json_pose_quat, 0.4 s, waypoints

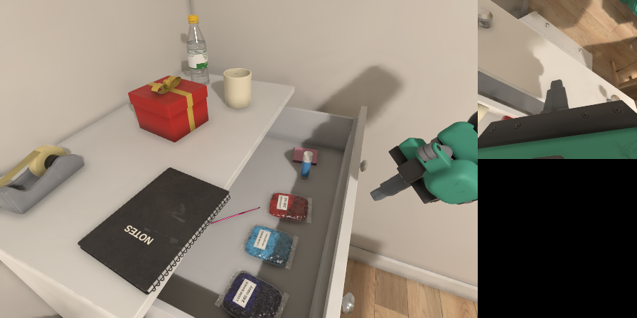R 402 -355 142, 51 -1 -86, -62 69 -37, 0. Camera 504 104 536, 33 -71 -62, -91 -41 -2
{"arm": {"position": [0.402, -0.355, 0.142], "rotation": [0.240, -0.377, 0.888, -0.105], "gripper": 0.000}}

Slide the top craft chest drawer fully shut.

{"arm": {"position": [0.427, -0.354, 0.121]}}
